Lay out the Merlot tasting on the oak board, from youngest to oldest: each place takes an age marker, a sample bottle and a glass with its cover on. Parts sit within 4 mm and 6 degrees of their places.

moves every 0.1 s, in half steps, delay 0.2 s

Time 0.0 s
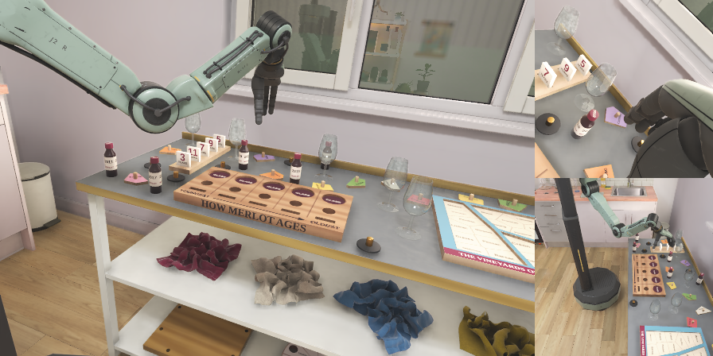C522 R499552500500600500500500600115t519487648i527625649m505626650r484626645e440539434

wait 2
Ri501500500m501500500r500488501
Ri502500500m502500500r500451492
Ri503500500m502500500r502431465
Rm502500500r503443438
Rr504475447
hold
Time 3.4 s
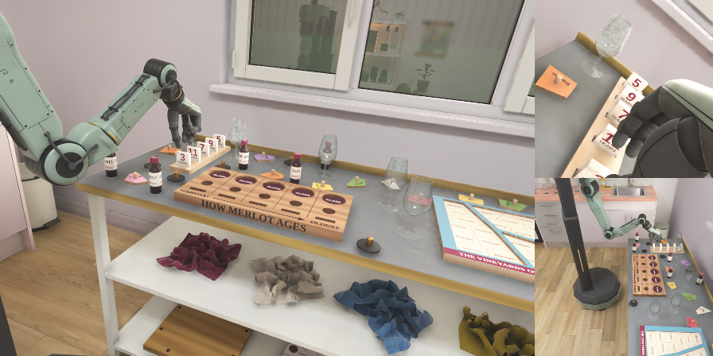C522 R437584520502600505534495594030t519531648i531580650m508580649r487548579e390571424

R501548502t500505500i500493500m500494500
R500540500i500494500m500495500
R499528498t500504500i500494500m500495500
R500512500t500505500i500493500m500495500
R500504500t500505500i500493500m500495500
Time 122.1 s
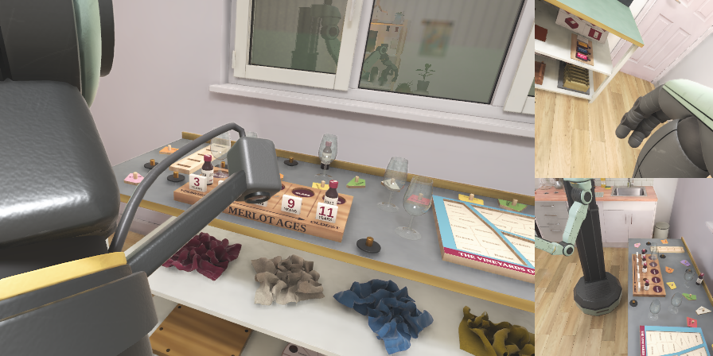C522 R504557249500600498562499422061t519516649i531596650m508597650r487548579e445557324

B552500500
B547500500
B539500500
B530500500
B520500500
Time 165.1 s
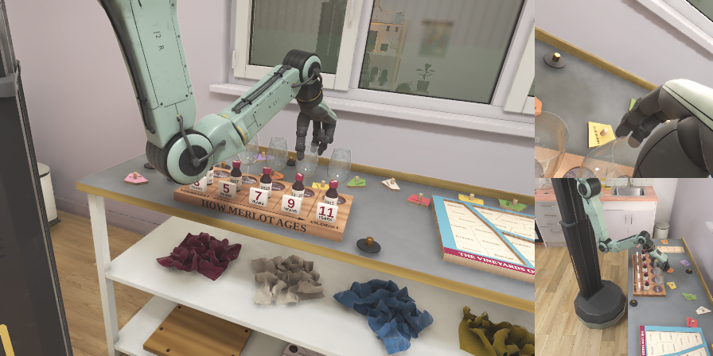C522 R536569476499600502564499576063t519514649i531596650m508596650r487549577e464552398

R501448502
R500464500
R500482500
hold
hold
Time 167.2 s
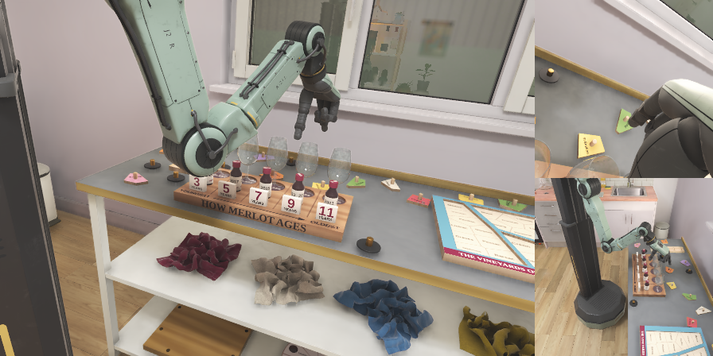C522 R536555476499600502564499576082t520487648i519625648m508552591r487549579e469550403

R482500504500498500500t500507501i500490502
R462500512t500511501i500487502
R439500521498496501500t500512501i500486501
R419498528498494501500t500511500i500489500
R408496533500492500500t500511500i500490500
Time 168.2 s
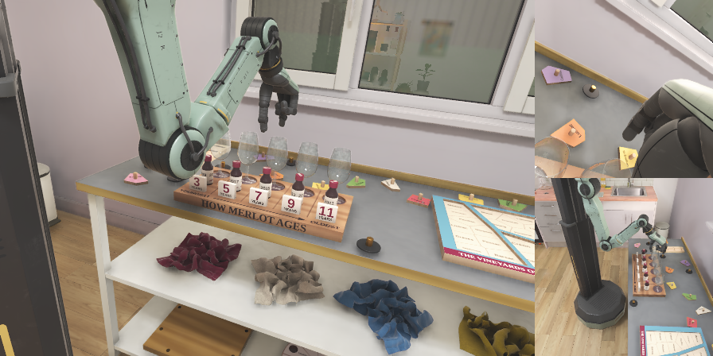C522 R507555486500600501558499581044t520512649i520598650m507552590r487549579e458552402

R400498535501488502500t500509500i500495500
R402498535500488500500t500499500i500498500
R404498534500486500500t500504499i500492499m500500498r500500499
R401498533499486503500t500502500i499498500m501500500r500500501
R402498535499488503500t500503500i500498500m500500501r500500501
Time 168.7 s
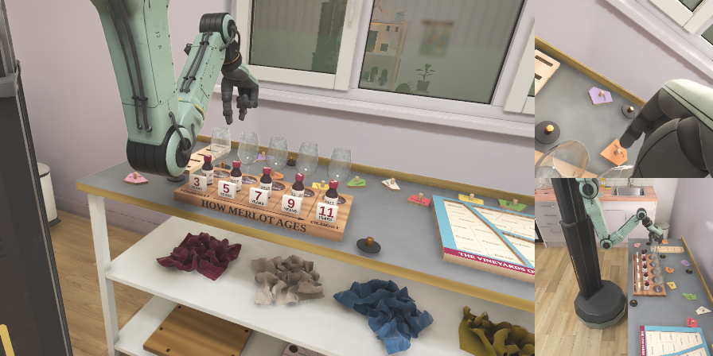C522 R479554496500600501549499587026t520524649i520587650m507552589r487549579e452552403

R402498535501488502500t501509499i501492499m500500499r500500498
R402498535501486502500t500501500i499500500m500501501r500499500
R402498535501486502500i499503500r500500501
R402502535501488502500r500500501
R404508534500488500500
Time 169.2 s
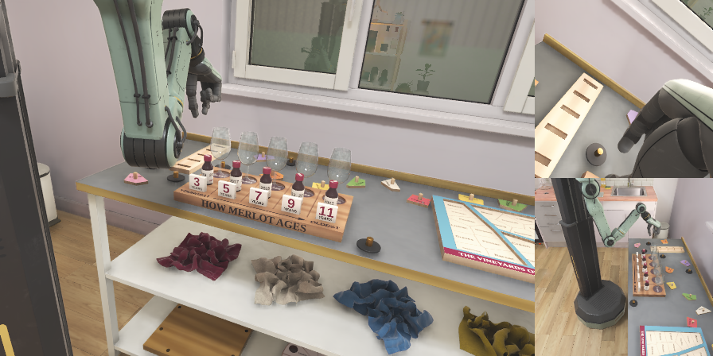C522 R451554505500600500538500593016t520531648i520580649m508552588r487548579e447551409

R406520533500488500500
R409534532501488502500
R421554528501490502500
R434570523501490502500
R449584517503490501500
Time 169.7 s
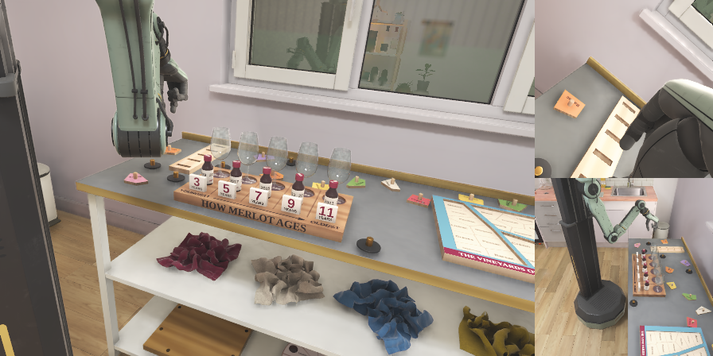C522 R424558515500600500527500596022t520527649i520585650m508553590r487548580e439549416

R464592513503492501500
R481590507501494502500
R494580502501494502500
R500558500
R502538499
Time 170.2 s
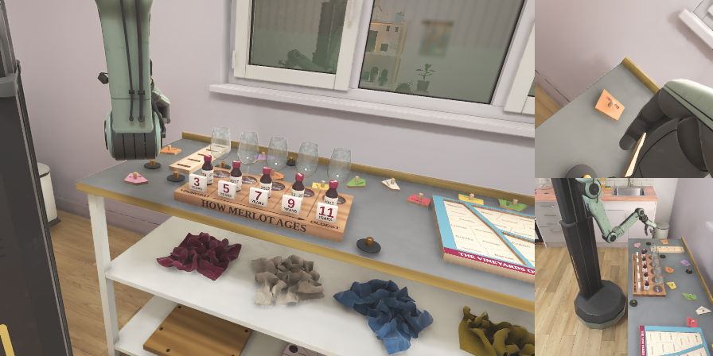C522 R411581519501600499519501598022t520527649i520585650m508553590r487548580e437550412

R502520499
hold
hold
R502500499
hold
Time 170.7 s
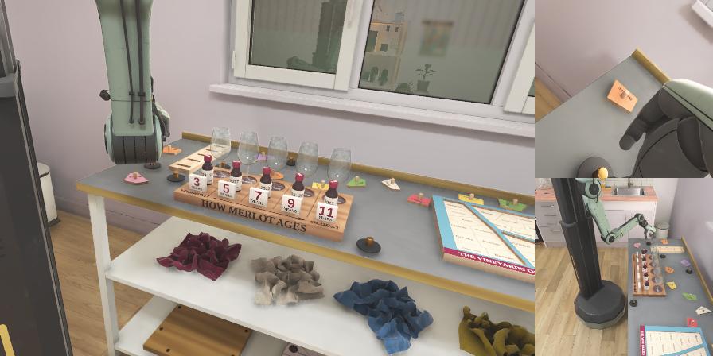C522 R411590519500600500518500598022t520527649i520585650m508553590r487548580e438551410

hold
R500514500t500505500i500498500
R499530498t500506500i501496500
R499538498t500506500
R500540500t499505500i500496500
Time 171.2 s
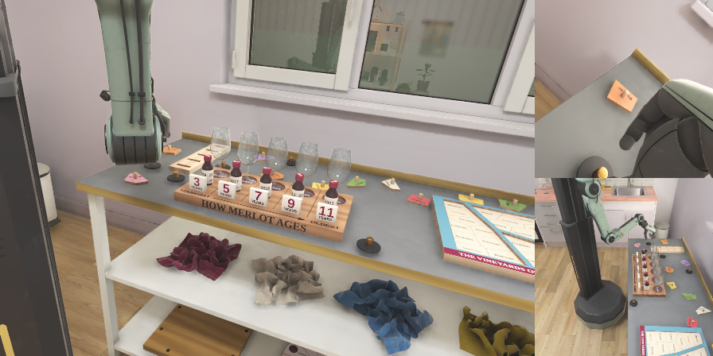C522 R411592519500600500518500598021t520529649i520584650m508553590r487548580e439551409

R502534499t500504500i500497500
R502522499t500504500i500496500
R500510500t500504500i500496500
Rt500504500i500496500
R499500498t500504500i501496500
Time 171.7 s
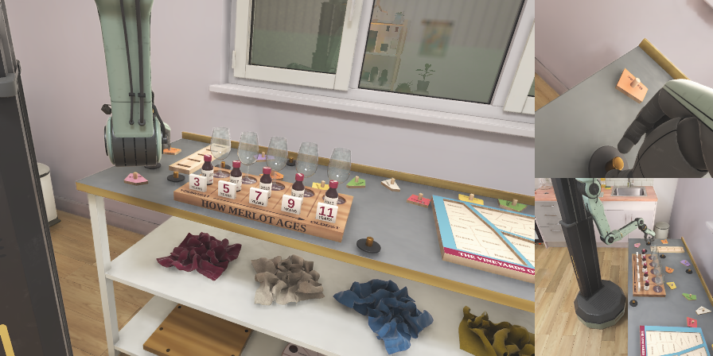C522 R411601519500600500518500598010t520537649i521579650m508553590r487548580e439551408

Rt500504500i501496500
Rt500504500i501496500
Rt500502499i500499499
Rt500506498i500495498m500499498r500500498
Rt501511496i501490497m500499496r500500496
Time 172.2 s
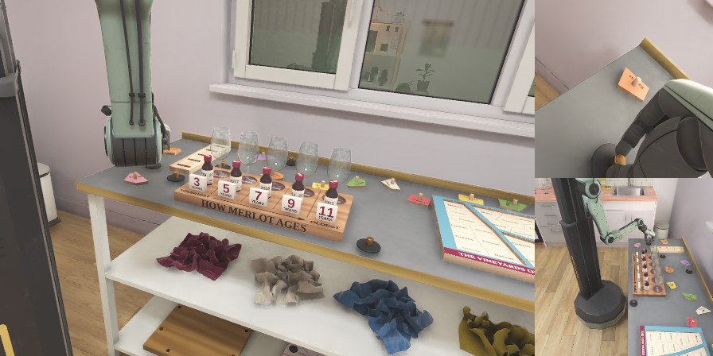C522 R411601519500600500518500598003t520542649i521574650m508553590r487548580e439551408

R500498500t501512496i501489497
R500486500i502489497m500500496r500500496
R500474500m500500496r500500497
R500474500500498500500m500500496r500500497
R502476499t502510497m500500496r500501497
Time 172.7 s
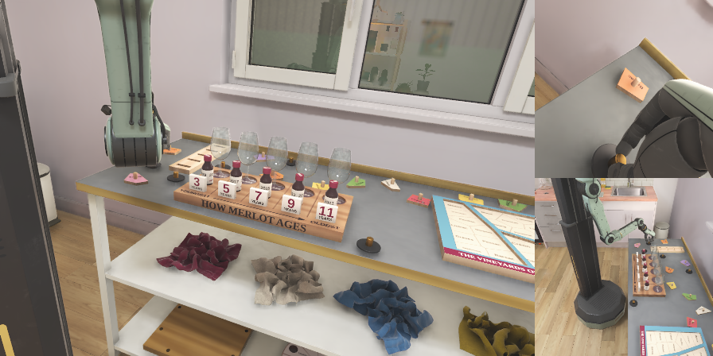C522 R411600519500600500518500598000t519544648i521573650m508552586r487548575e439551408

R517462494
R534442489m500500496r500501497
R551430483
R564424478m500501497r500501497
R574426474
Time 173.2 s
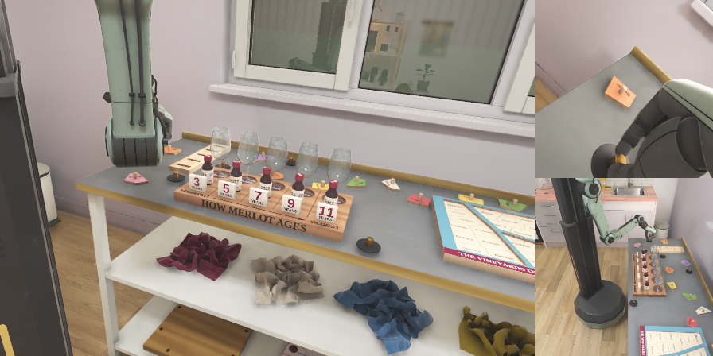C522 R415590518500600500517500599000t519543648i522573650m508552579r487550571e440551407

R577430473
R580432474m500501499r500501499
R580432474
R579432472
R580434474
